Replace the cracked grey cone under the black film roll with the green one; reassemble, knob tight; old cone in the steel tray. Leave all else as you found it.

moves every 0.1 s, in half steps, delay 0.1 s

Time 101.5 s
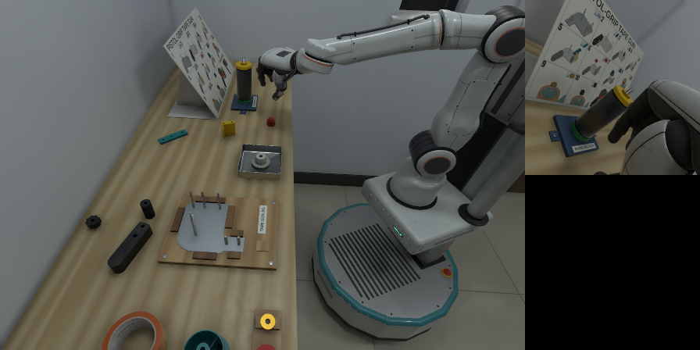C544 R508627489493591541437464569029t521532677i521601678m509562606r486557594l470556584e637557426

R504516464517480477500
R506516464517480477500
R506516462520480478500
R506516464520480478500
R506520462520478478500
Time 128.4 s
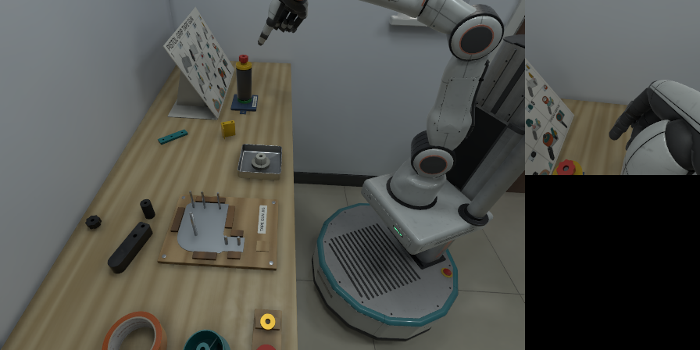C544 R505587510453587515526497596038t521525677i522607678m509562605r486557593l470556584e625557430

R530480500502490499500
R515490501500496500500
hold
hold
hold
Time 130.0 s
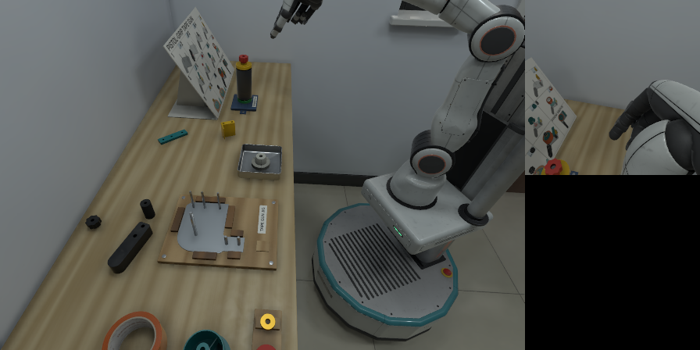C544 R512583510452587511517497598038t521525677i522607678m509562605r486557594l470555584e633557427

hold
hold
hold
hold
hold
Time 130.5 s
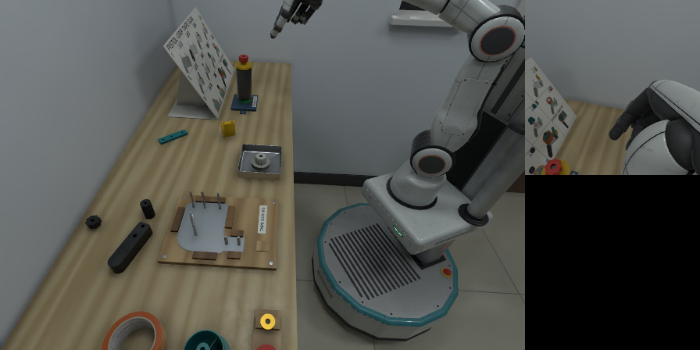C544 R512583510452587511517497598038t521525677i522607678m509562605r486557594l470555584e633557427

done
